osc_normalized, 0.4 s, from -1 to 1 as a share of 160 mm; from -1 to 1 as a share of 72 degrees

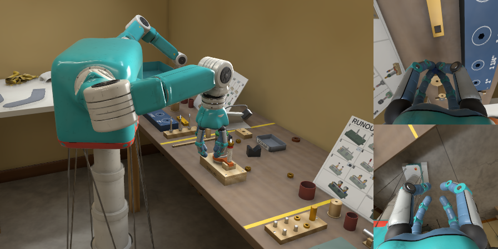R 351 -389 321, 0 1 -100, -74 -67 -1, 28, tips 0 -21 123, 21 0 123, 0 21 123, -21 0 123. L 274 704 108, 1 1 -100, -55 -83 -1, 8, tips 0 10 122, 11 0 123, 0 -11 123, -11 0 122. Base. Camera 257 -1311 771, 3 93 -38, 100 -2 3

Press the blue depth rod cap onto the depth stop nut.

[0.000, 0.000, 0.000, 0.000, 0.000, 0.000, 0.55, 0.000, 0.000, 0.000, 0.000, 0.000, 0.000, 0.000, 0.000, 0.000, 0.000, 0.000, 0.000, 0.129, -0.455, 0.283, -0.003, 0.001, -0.125, 1.00, 0.000, 0.000, 0.000, 0.000, 0.000, 0.000, 0.000, 0.000, 0.000, 0.000, 0.000, 0.000, 0.000, 0.000, 0.000]
